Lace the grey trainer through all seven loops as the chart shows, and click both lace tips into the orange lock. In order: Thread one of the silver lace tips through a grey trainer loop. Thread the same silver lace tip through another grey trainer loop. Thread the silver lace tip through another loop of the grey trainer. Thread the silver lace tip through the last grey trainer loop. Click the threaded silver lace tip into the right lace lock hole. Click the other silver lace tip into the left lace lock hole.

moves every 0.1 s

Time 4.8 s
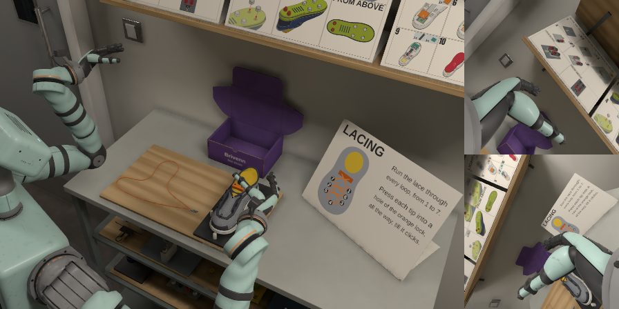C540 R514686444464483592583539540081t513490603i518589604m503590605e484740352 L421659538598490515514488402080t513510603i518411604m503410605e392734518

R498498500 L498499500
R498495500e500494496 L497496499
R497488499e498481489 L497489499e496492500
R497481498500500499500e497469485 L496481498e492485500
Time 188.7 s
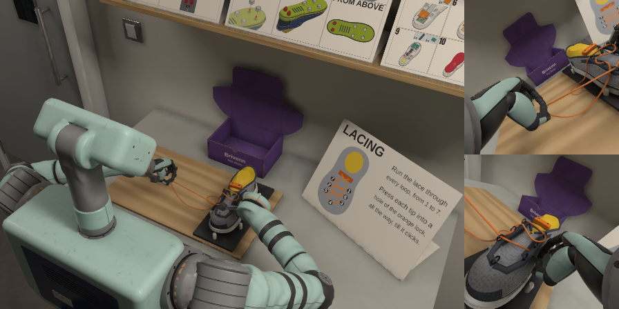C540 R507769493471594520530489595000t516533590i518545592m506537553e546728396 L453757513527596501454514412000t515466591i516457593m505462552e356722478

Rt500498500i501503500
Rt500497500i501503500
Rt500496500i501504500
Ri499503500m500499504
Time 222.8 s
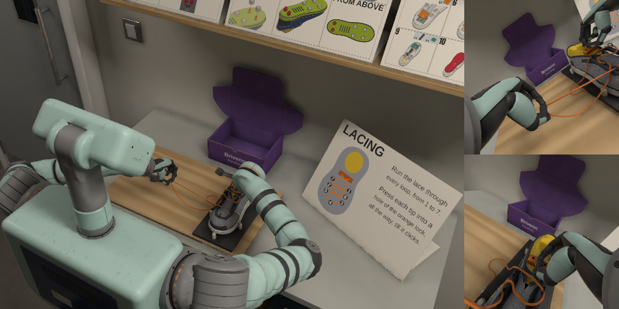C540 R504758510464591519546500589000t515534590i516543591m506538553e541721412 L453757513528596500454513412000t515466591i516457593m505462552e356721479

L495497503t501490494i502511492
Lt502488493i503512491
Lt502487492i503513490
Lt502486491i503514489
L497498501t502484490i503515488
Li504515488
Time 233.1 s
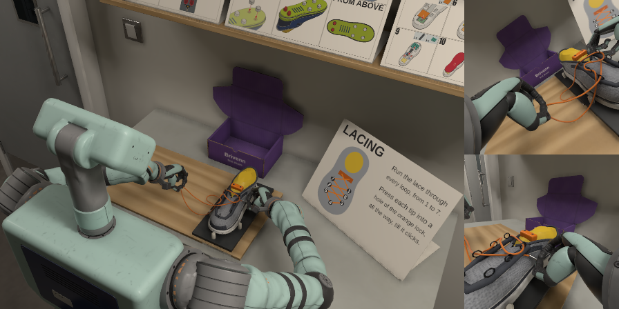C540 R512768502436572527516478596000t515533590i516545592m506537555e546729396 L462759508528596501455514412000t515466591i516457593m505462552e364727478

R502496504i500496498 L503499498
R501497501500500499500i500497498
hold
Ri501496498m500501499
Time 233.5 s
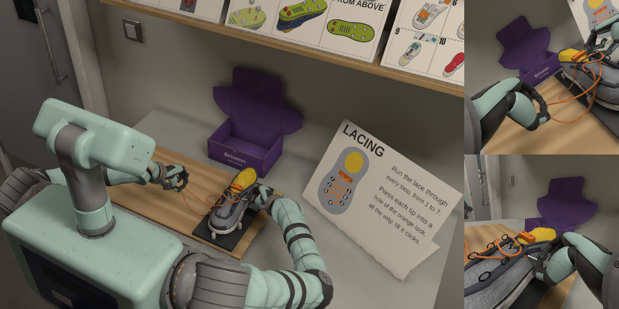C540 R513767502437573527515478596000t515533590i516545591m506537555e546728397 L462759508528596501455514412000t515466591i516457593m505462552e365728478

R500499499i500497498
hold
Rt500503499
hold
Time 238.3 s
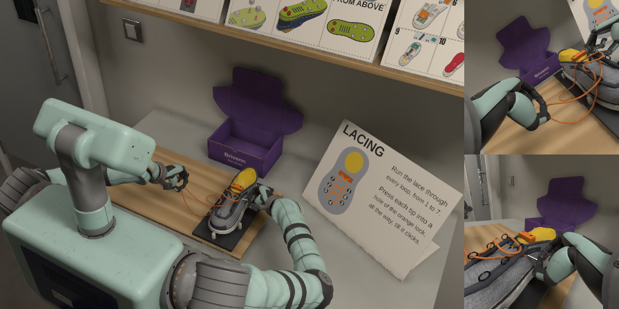C540 R513767503437573527515478596000t515532591i516545591m506538554e546728397 L462759508528596501455514412000t515466591i516457593m505462552e365728478

hold
hold
hold
hold
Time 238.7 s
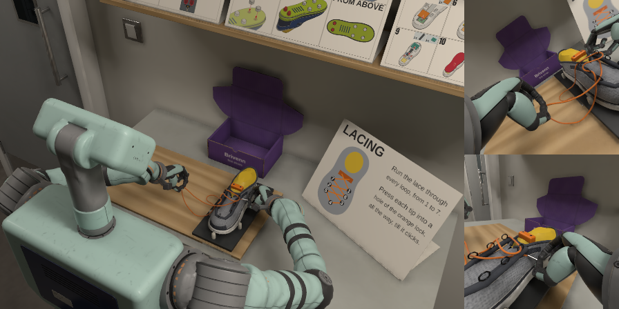C540 R513767503437573527515478596000t515532591i516545591m506538554e546728397 L462759508528596501455514412000t515466591i516457593m505462552e365728478

hold
hold
hold
hold
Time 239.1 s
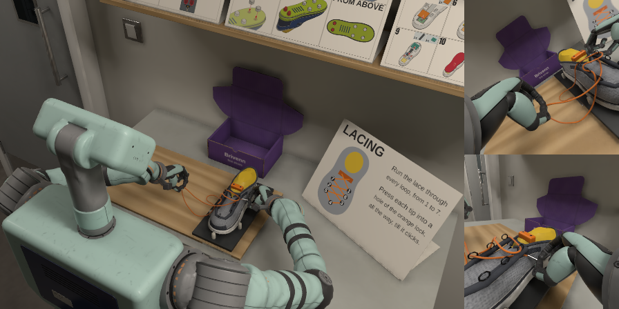C540 R513767503437573527515478596000t515532591i516545591m506538554e546728397 L462759508528596501455514412000t515466591i516457593m505462552e365728478

hold
hold
hold
hold
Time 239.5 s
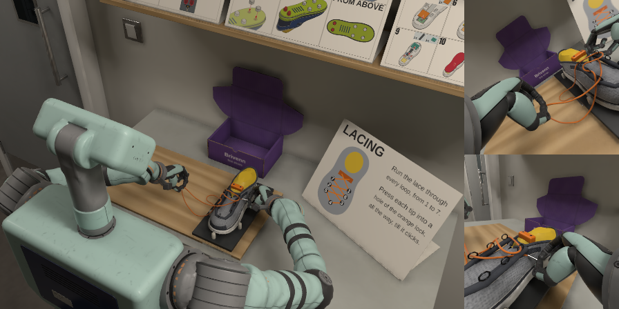C540 R513767503437573527515478596000t515532591i516545591m506538554e546728397 L462759508528596501455514412000t515466591i516457593m505462552e365728478

hold
hold
hold
hold
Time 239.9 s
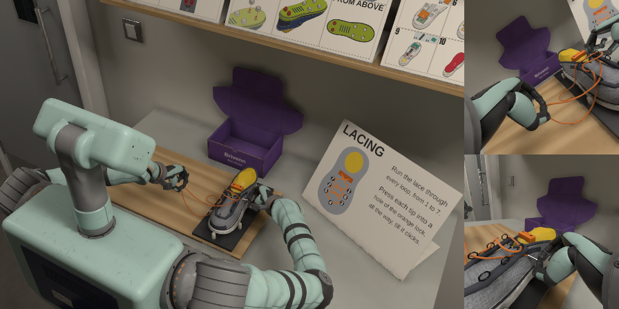C540 R513767503437573527515478596000t515532591i516545591m506538554e546728397 L462759508528596501455514412000t515466591i516457593m505462552e365728478

hold
hold
hold
hold
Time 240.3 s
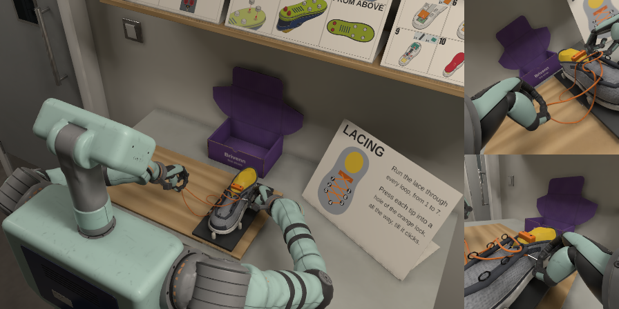C540 R513767503437573527515478596000t515532591i516545591m506538554e546728397 L462759508528596501455514412000t515466591i516457593m505462552e365728478

hold
hold
hold
hold
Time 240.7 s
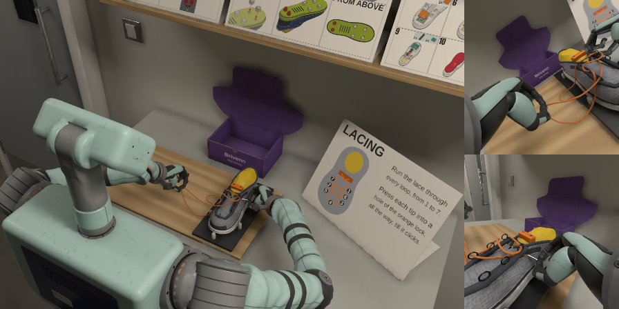C540 R513767503437573527515478596000t515532591i516545591m506538554e546728397 L462759508528596501455514412000t515466591i516457593m505462552e365728478

hold
hold
hold
hold
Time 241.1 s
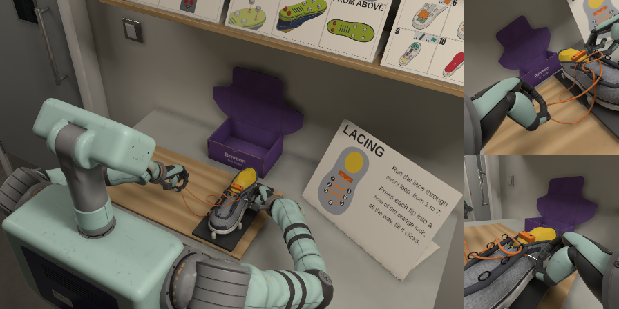C540 R513767503437573527515478596000t515532591i516545591m506538554e546728397 L462759508528596501455514412000t515466591i516457593m505462552e365728478

hold
hold
hold
hold
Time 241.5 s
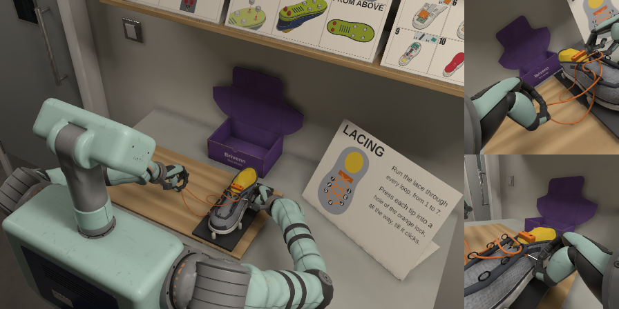C540 R513767503437573527515478596000t515532591i516545591m506538554e546728397 L462759508528596501455514412000t515466591i516457593m505462552e365728478

hold
hold
hold
hold
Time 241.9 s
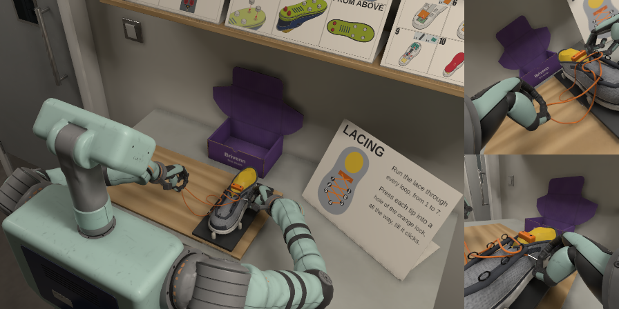C540 R513767503437573527515478596000t515532591i516545591m506538554e546728397 L462759508528596501455514412000t515466591i516457593m505462552e365728478

hold
hold
hold
hold
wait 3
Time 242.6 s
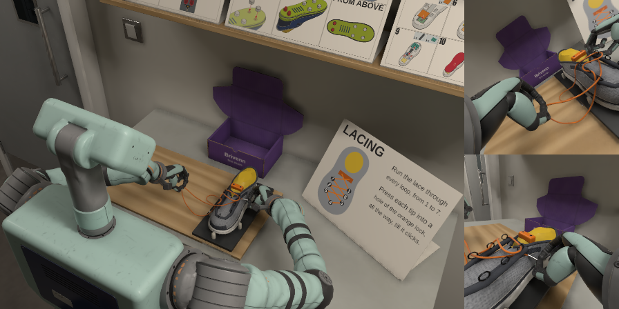C540 R513767503437573527515478596000t515532591i516545591m506538554e546728397 L462759508528596501455514412000t515466591i516457593m505462552e365728478

hold
hold
hold
hold
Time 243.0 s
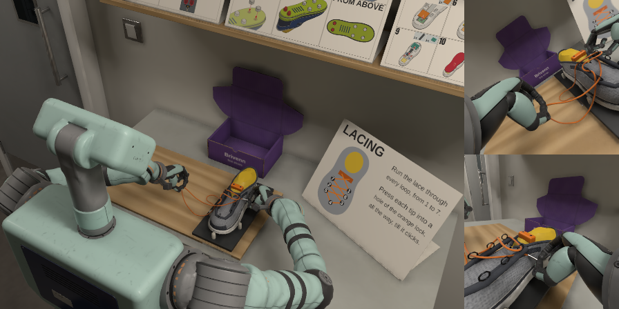C540 R513767503437573527515478596000t515532591i516545591m506538554e546728397 L462759508528596501455514412000t515466591i516457593m505462552e365728478

hold
hold
hold
hold
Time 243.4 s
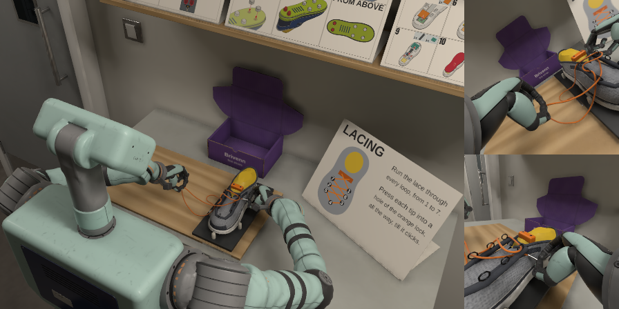C540 R513767503437573527515478596000t515532591i516544591m506538554e546728397 L462759508528596501455514412000t515466591i516457593m505462552e365728478

hold
hold
hold
hold
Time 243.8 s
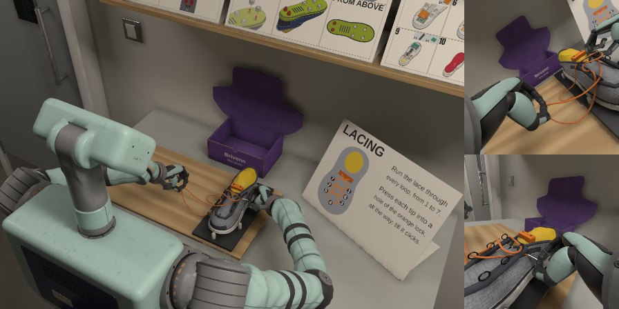C540 R513767503437573527515478596000t515532591i516544591m506538554e546728397 L462759508528596501455514412000t515466591i516457593m505462552e365728478

hold
hold
hold
hold
